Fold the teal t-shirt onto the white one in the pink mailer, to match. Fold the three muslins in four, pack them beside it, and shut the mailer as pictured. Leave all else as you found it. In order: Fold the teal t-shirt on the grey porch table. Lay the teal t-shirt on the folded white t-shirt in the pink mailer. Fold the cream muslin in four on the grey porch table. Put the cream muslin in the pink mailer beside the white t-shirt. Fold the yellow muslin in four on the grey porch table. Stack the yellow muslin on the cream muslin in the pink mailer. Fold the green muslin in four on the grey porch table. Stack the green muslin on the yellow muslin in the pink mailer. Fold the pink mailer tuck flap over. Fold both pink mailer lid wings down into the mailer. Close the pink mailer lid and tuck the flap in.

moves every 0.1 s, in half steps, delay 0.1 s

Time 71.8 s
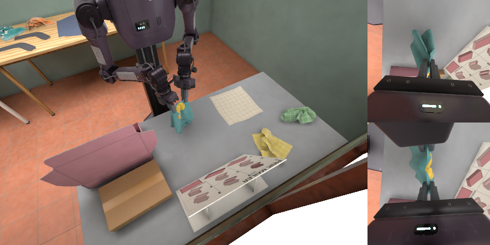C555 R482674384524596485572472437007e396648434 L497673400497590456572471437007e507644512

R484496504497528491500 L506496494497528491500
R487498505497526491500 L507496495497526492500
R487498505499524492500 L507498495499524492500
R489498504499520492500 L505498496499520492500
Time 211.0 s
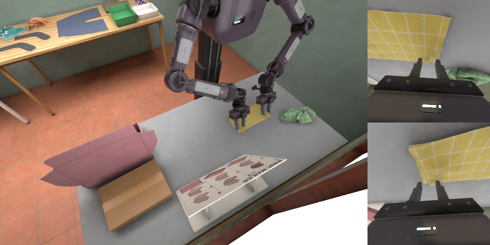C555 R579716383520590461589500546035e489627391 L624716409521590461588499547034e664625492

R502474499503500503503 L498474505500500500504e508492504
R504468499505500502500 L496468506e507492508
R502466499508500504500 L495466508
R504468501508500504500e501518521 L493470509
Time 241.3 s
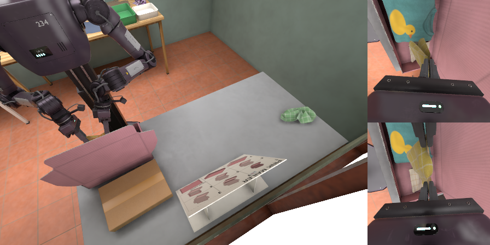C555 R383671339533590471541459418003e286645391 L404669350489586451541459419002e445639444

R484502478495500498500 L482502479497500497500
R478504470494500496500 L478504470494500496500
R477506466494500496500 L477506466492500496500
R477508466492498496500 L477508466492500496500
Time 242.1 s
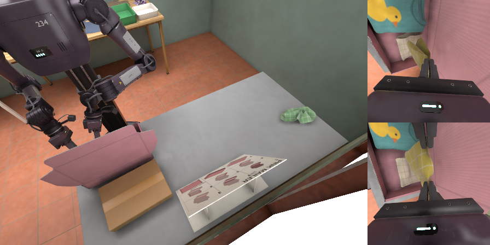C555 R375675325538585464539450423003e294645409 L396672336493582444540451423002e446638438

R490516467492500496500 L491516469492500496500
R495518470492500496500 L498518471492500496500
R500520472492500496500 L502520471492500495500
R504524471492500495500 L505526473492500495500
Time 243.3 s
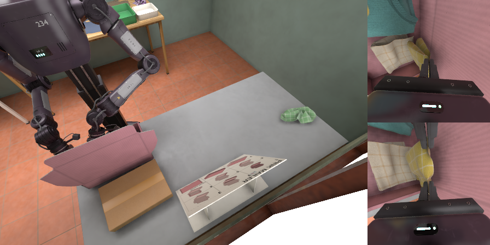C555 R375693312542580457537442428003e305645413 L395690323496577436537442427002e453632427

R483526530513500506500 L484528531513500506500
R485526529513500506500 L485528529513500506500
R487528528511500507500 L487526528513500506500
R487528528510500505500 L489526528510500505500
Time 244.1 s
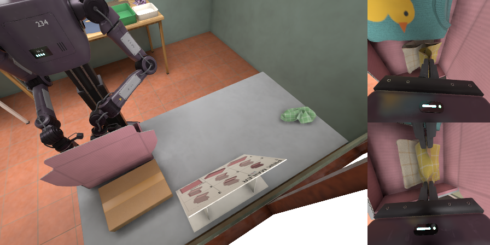C555 R369705325534590472542459419003e304644417 L389703335489586451542459419002e448636432

R484524531513500506500 L486526533513500506500
R483524536513500506500 L485526535513500506500
R484522538511500507500 L484526538513500506500
R486518531510500505500 L486522533510500505500
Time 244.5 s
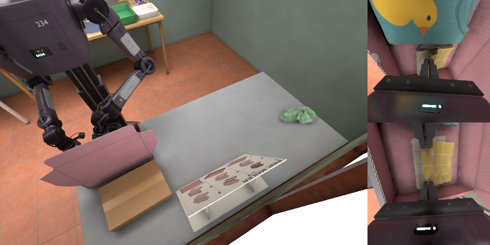C555 R366711332530593481543469416003e304643419 L386709342485590459544469416002e445638434

R489512523508500504500 L490516525508500504500
R494506513505500502500 L494510513505500502500
hold
L501500502
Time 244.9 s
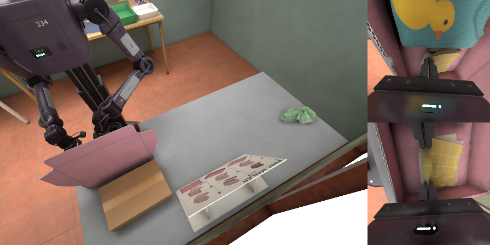C555 R364713336527595485544474414003e304642420 L384712346482591463545474414002e443639436

hold
hold
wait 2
R501498504 L503500503
R505500507 L506500506
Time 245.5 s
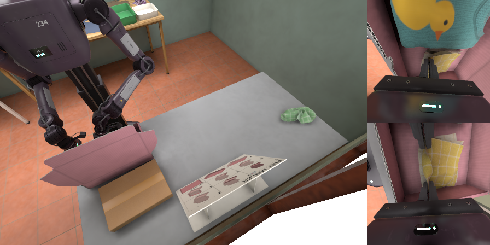C555 R364713336527595485544474414003e304642420 L384712346482591463544474414002e443639436

R505500509 L507500508
R505498507 L505500509
R504498505
hold
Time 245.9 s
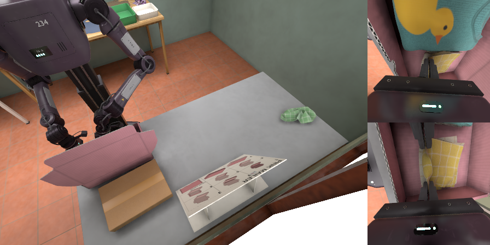C555 R365713337527595485544474414003e303642420 L386712348482591463544474414002e444639437

hold
hold
R498498501500500500513 L499498503500500500514
R497496503 L499496503
R497494503 L499496504
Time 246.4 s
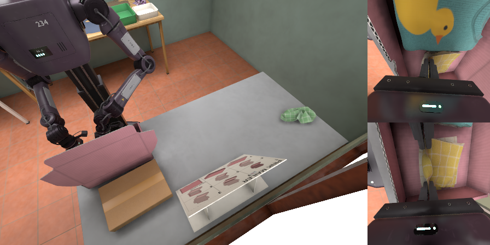C555 R365713337527595485544474414003e303642420 L386711348482591463545474414002e445639437

R498496505 L499496504
L497496503
R499498503
R499498503
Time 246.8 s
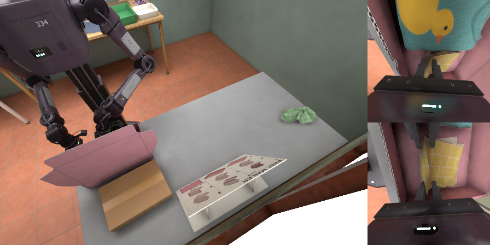C555 R365712338527595485544474414016e303642420 L386711348482591463545474414016e445639438

L499498503
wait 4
L500500500
hold
L500498500
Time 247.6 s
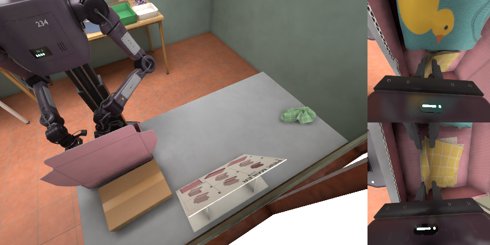C555 R365712338527595485544474414016e303642421 L386711348482591463544474414016e445639438

hold
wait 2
R495494508505500502500 L495494508505500502500
R491488516510500505500 L493490515510500505500
R492482518511500507500 L490486519513500506500
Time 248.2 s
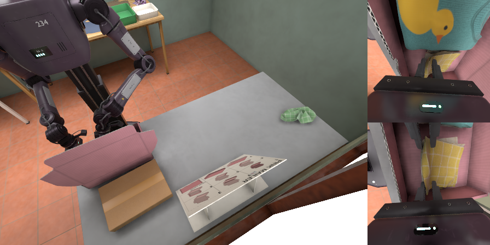C555 R365712338527596487545476414016e303642421 L385710349482592465545476414016e444639438

R490480519511500507500 L490484519513500506500
R490482519510500505500 L492486518508500504500
R492482518507500502500 L492486518505500502500
R493480515505500502500 L494484517505500502500
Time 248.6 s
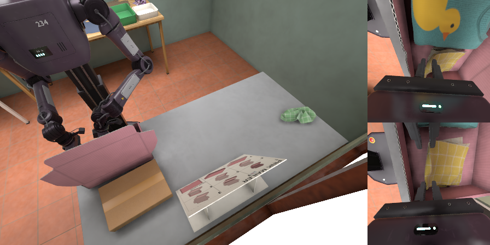C555 R363708342522597495545485412016e303642421 L383707352478593472545485412016e441641438

R495476510503500503508 L495480510504500501508
R503466501499500503500 L506468504503500497500
R512454491496502501516 L520454497502500493516
R517442483492502503500 L536442493501500491500
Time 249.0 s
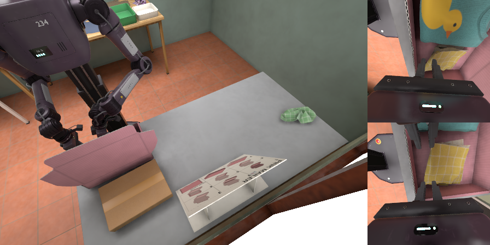C555 R362702344521598497546487412016e301642421 L383702355478594475546487412016e440641438

R522438479491500505524 L548434491500498489513e512490462
R523446481493500505500 L545440490500498487500e540472445
R520456484494502502500 L537454491500500489500e568452435
R510476492 L522476496500500494500e554460455
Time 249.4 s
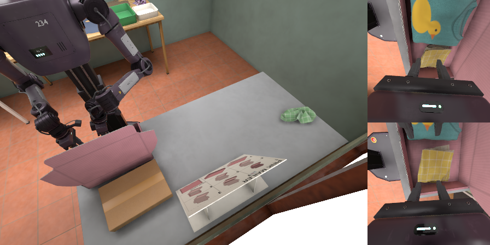C555 R367690340518598491545484412040e296644410 L392689353485596475545484412040e443639430

L507492502e520482484
R499498503
hold
B500501500
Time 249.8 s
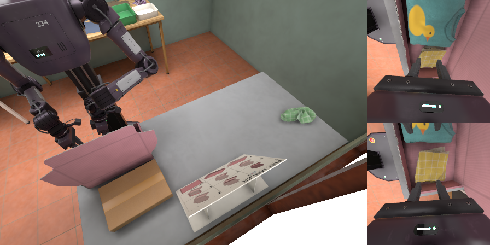C555 R368686339517598490545483412040e295645408 L395685352488596474545482412040e450633425

B501505500
B501512500
B502521500
B503530501
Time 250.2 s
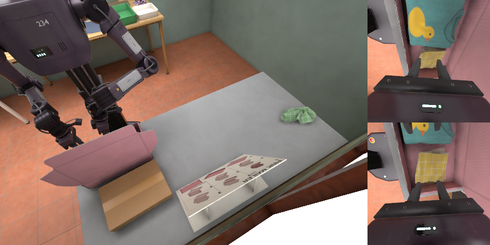C555 R370687339518598490545483412040e298645408 L397686353488596475545482412040e452633426

B503538501
B504545501
B505550501
B505554501
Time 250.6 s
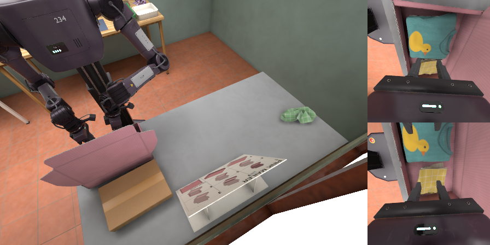C555 R385687345518598490545483412040e313645414 L412686359488596475545482412040e467633432

B505558501
B505561501
B506562501
B506562501
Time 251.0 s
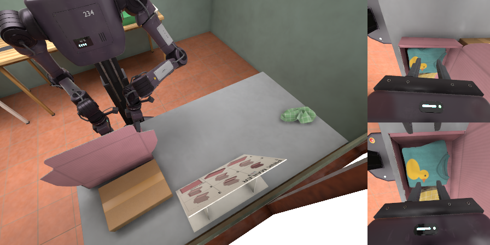C555 R410687355518598490545483412040e337645424 L436686369488596475545482413040e491633442

B505560501
B505557500
B505553500
B505549501
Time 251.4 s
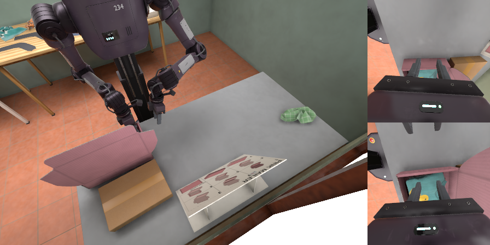C555 R435687365517598490545483412040e362645434 L462686379488596474546482413040e516633452

B504543501
B503535501
B502528501
B502520500
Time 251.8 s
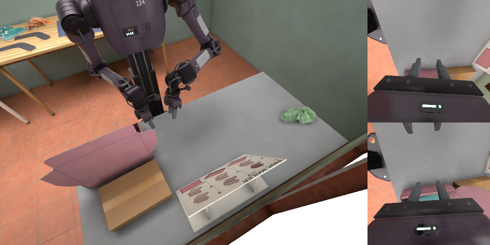C555 R454687373517598490546483413040e380645441 L481686387488596474546482413040e534633460

B501511500
B501504500
B502506500
B504513500
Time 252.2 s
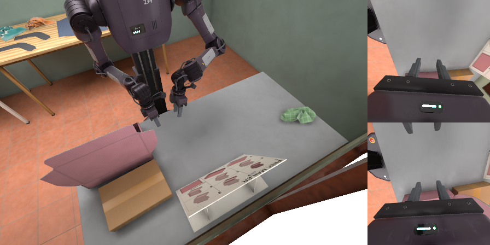C555 R459687375517598490546483413040e385645443 L486686389488596474546482413040e540633462

B506522500
B509530499
B511537499
B513543499
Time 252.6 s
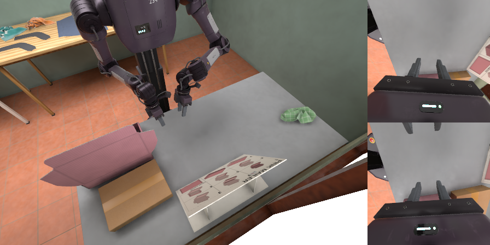C555 R467687376518598490545483413040e395645445 L494686390488596475546482413040e549633464

B514548499
B516553499
B517557499
B518560499
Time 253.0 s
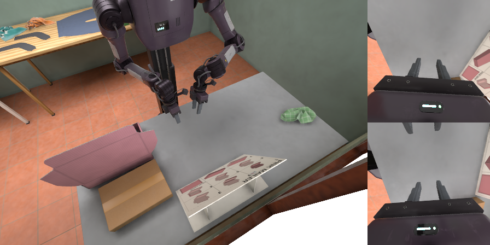C555 R489687380518598490545483412040e416645449 L516686394488596475545482413040e570633467

B518562499
B519562499
B519562499
B518561499
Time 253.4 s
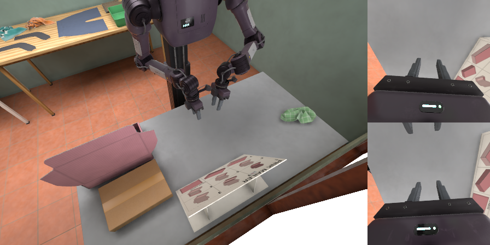C555 R517686386517598490545483412040e444645454 L544686399488596474545482413040e599633472

B518560499
B517557500
B516552500
B514547499
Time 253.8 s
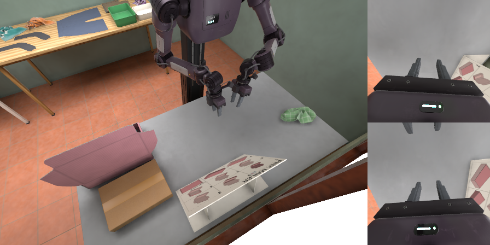C555 R544687391517598490545483412040e471645459 L571686404488596475545482412040e626633477

B512542499
B510536499
B509528500
B507521500
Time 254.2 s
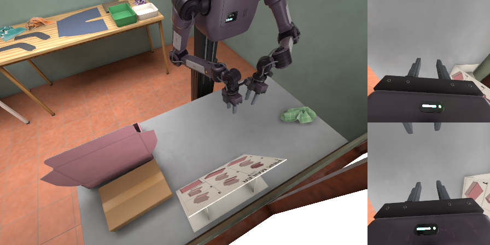C555 R564686394517598490545483412040e491645463 L591686408488596474545482412040e646633480

B504513500
B501505499
hold
hold
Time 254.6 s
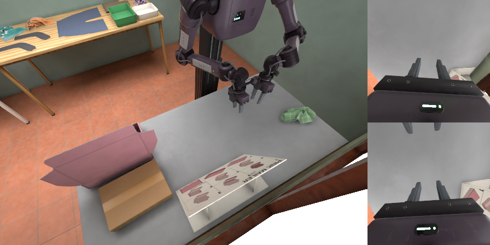C555 R571687395517598490544483412040e497645464 L598686409488596475545483412040e652633481

hold
hold
hold
hold
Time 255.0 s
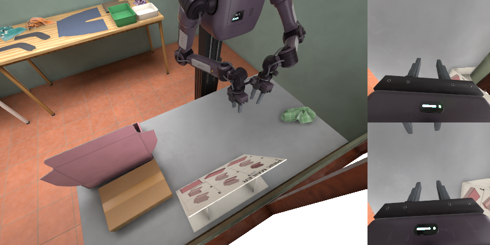C555 R570687395517598490544483412040e497645464 L597686409488596475545482412040e652633481

hold
hold
hold
R503500501498496501500 L515502499500494500500e515490501
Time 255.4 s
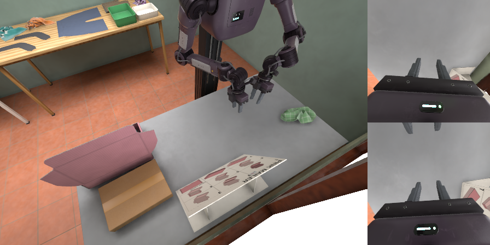C555 R570687395517598490544483412040e497645464 L597686409488596475545482412040e652633481

R506500500497490503500 L528502496501486502500e531478504
R510500498497486503500 L538502495501480504500e536472506
R511500496497484503500 L545504494501478504500e539470509
R512500498497482503500 L551506494501476504500e542466510
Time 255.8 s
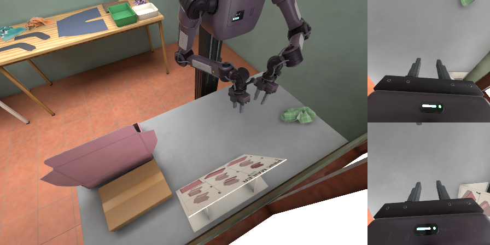C555 R572687394516598489552482416040e497645462 L604686407489596474555484418040e657629482

R512502498495480504500 L555506493499472504500e535470513
R514502497495480504500 L559506491499470504500
R514500497496478506500 L561506493501468504500
R516500496494478506500 L563506492502466506500
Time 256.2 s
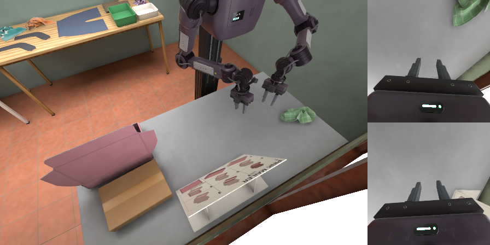C555 R575687394515598488564482426040e498646458 L617688406492596472572486432040e665623485

R515502495493476505500 L567506491502466506503
R515502495495476504500 L569506490502466506500
R516500496496476506500 L569508490501464504500
R516500496494476506500 L567508491499464504500
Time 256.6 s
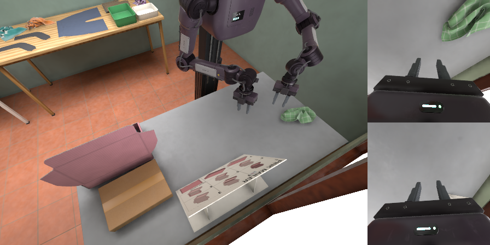C555 R579688392513598487578482440040e499647453 L632689403495596472588491453040e667621489

R514502497493476505500 L567508491501464504500
R514502497495476504500 L565506491502466506500
R514502497496478506500 L562504490500468506500
R513500495495478504500 L560506491501470504500
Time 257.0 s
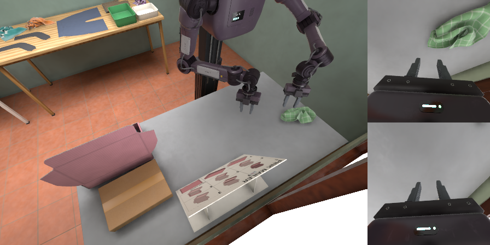C555 R582688391511598485588483456040e501648449 L647691401498596472597495478043e669620492

R513500495495480504500 L557506492501470502500
R511500496495482504500 L550504492501474502500
R510500498497484503500 L547504494501476504500
R508500497497486503500 L540504494501480504500
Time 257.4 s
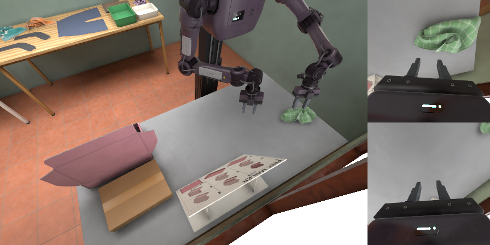C555 R585688390510598482594485470040e502648445 L659693399502596473600498500043e669619491

R506502498497488503500 L533502497501482502500
R504502499499490503500 L525502497500486500500
R504500501498492501500 L518500498500490500500
L510498498
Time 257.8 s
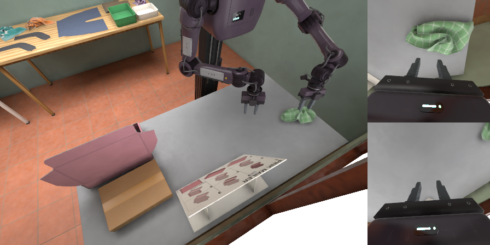C555 R587689390509598482597487479040e503648443 L667694398503597474599500512043e669619490

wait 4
R498498501 L496500501
hold
L496498501
hold
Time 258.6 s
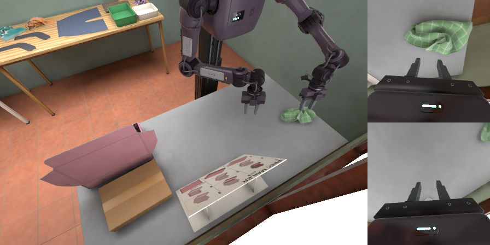C555 R587689390510598481597487480040e503648442 L667694398504597474599500513043e669619490

hold
hold
R490500497500498500500 L498500501504510499500
R483500494500496500500 L497502499509520497500
R478500491500494500500 L496502499513524495500
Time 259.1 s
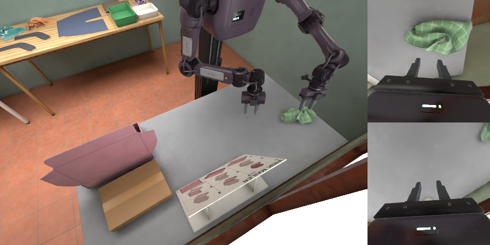C555 R587689389510598481597487480040e503648443 L667694398503597475599499510043e669619489

R475500490499494503500 L496504499515526495500
R473500491499492503500 L497504499515528495500
R472498489498492501500 L498506501515530495497
R471498489498492501500 L496508501517532494500
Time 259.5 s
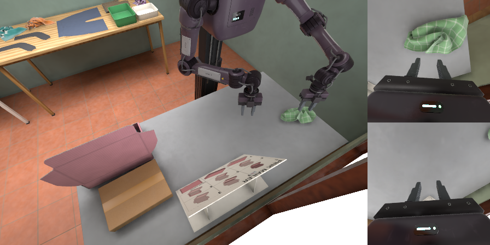C555 R582689387509598482598488486040e502648445 L667695397503599485599496490043e668618481

R468500488499492503500 L496508501517532494500
R465500487501490502500 L498508501517532494500
R466500489501490502500 L498510501517532494500
R466500489498490501500 L498510501515530495500
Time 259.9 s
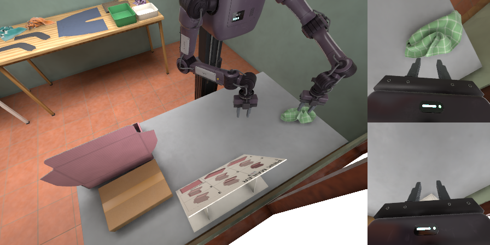C555 R575689384510598482599489493040e500648450 L667697397505600497594495465040e666616472

R465500487497490503500 L498510501515528495500
R464498488499490503500 L498510501515526495500
R464500488499490503500 L498512501513526495497
R465500487499490503500 L498512501511522496500
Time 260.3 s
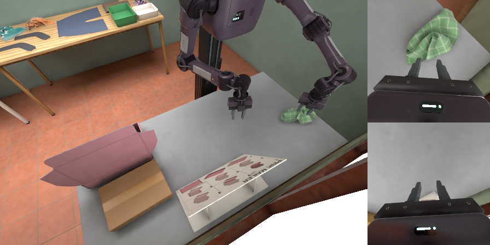C555 R568689381510598482600490500040e500647454 L667700397509599508583497445040e663614463

R464500490499490503500 L498512501509518495500
R464500490499490503500 L498512501507514495500
R466498489498490501500 L499514503506512498500
R467498491498490501500 L498514501
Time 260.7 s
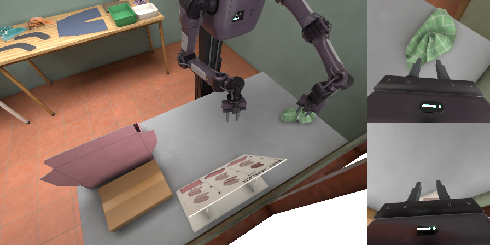C555 R560689378509598482599492508040e501647458 L667703397514598514574499433037e659613458

R467500491499490503500 L498514501502504499500
R465500491499488503500 L501516502
R463500492499488503500 L501518502
R460500495499488503500 L501522504
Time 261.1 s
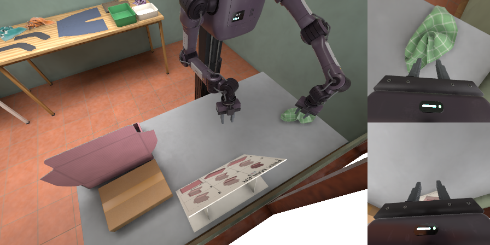C555 R553689375510598482598493517040e504646462 L667706397515598515571500430037e657614456

R461498497499488503500 L501524504
R463498497499490503500 L503522503
R465500498499490503500 L503520503
R471500498499492503500 L501516504
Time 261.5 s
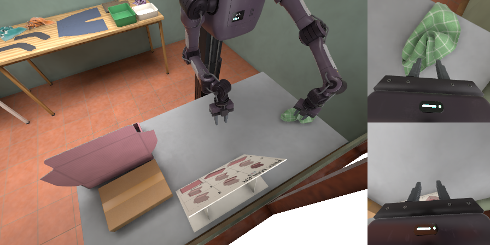C555 R544689374510598482597495526040e508646466 L667712397515598515571500430037e656615455

R478500499499494503500 L499512504
hold
R496498501
hold
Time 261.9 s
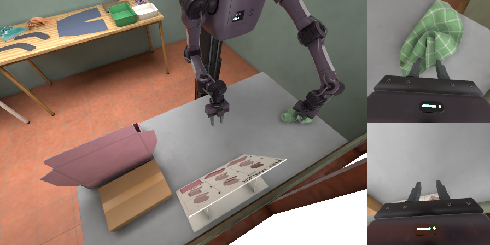C555 R540689374509598482595497530040e510646467 L668714398514598515571500430037e655616455

hold
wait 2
L500500500500500500493
L502500499500500500488
L501498497
